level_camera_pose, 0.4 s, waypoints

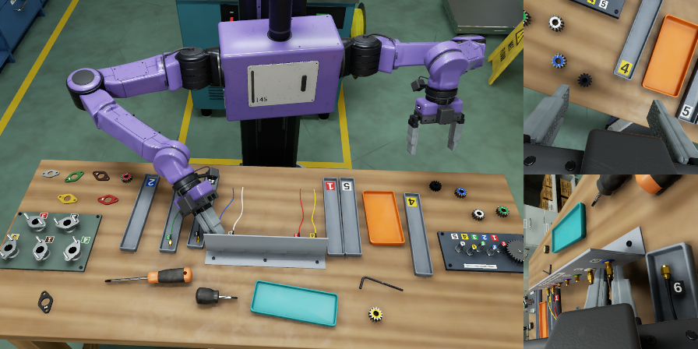R -112 910 550, 51 55 -66, -71 70 3, 8. L 420 796 729, 4 93 -37, -99 0 -12, 94. Base. Camera 950, 0 78 63, 100 0 0
R472727388551555434429570503008 L605699432504593463401500488094 B500500500

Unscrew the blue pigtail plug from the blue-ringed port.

R472727387477574437404473503000
